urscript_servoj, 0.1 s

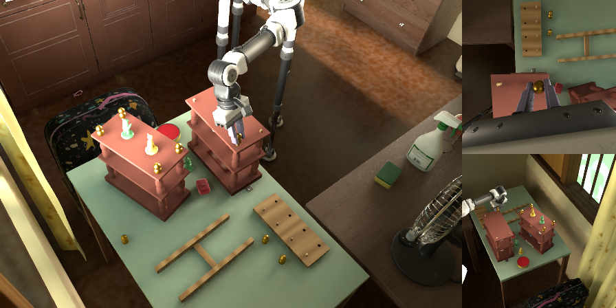R joints -35 110 103 62 -94 -88 89, 913 112 291, 15 30 -94, 91 -42 1, 21. Torso joints 665. Base. Camera 1736 261 1276, -60 -12 -79, -26 96 5
servoj([-0.6099, 1.9163, 1.7993, 1.0892, -1.6442, -1.5317, 1.5588])
rq_move(207)
set_torso([0.665])
set_base([0.000, 0.000, 0.0000])

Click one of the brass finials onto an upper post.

servoj([-0.6129, 1.9089, 1.8012, 1.0962, -1.6376, -1.5252, 1.5537])
rq_move(254)
set_base([0.000, 0.000, 0.0001])
